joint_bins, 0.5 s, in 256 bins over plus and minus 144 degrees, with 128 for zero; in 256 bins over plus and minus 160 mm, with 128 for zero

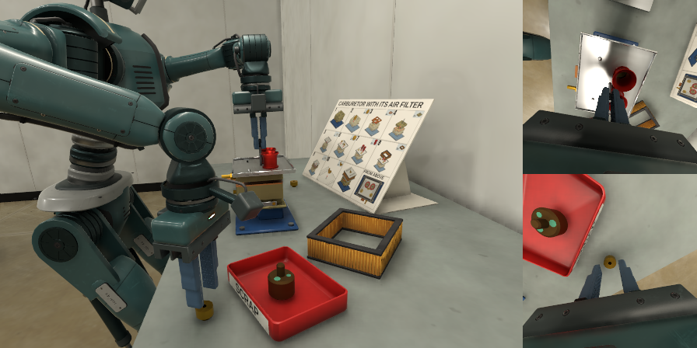R joints 80 100 -106 118 -101 67 -137, 279 -461 47, 0 1 -100, -39 -92 -1, 31. L joints 99 -5 -97 84 -80 83 -3, 389 -114 184, 0 -1 -100, 100 0 0, 5. Torso joints 400. Base. Camera 342 -826 295, 6 97 -25, 100 -8 -5

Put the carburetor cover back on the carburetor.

128 128 128 128 128 128 128 72 127 128 127 128 127 127 128 1 128 128 128 128
